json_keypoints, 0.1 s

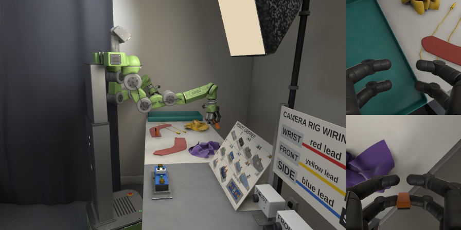R 624 -364 147, 9 -7 -99, 96 29 6, 9, tips 18 -12 131, 18 13 131, -18 14 131, -18 -14 131. L 536 350 191, 37 -44 -82, -77 -64 0, 34, tips 18 25 131, 18 -25 130, -18 -25 130, -18 25 130. Base. Camera -388 -1590 604, 47 85 -25, 88 -48 2
{"right": {"points": [613.5, -355.5, 266.3, 610.0, -368.0, 146.2, 637.6, -359.8, 148.0], "thumb": [18.3, -12.3, 130.8], "index": [18.4, 12.6, 130.7], "middle": [-18.4, 14.4, 131.1], "ring": [-18.4, -14.4, 131.0]}, "left": {"points": [491.6, 402.9, 289.1, 515.4, 332.7, 190.9, 556.7, 367.3, 191.0], "thumb": [18.4, 24.9, 130.6], "index": [18.4, -25.0, 130.4], "middle": [-18.4, -25.2, 130.4], "ring": [-18.4, 25.2, 130.0]}, "base": [0.0, 0.0, 0.000]}

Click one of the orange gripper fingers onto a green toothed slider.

{"right": {"points": [618.9, -344.7, 270.0, 608.9, -364.2, 151.1, 633.5, -349.0, 150.1], "thumb": [18.3, -12.2, 130.8], "index": [18.4, 12.8, 131.1], "middle": [-18.4, 3.4, 126.1], "ring": [-18.4, -5.0, 126.1]}, "left": {"points": [491.4, 402.9, 289.1, 515.3, 332.8, 190.9, 556.6, 367.3, 191.0], "thumb": [18.4, 24.4, 130.4], "index": [18.4, -24.5, 130.7], "middle": [-18.4, -25.4, 130.7], "ring": [-18.4, 25.9, 130.4]}, "base": [0.1, 0.0, 0.000]}
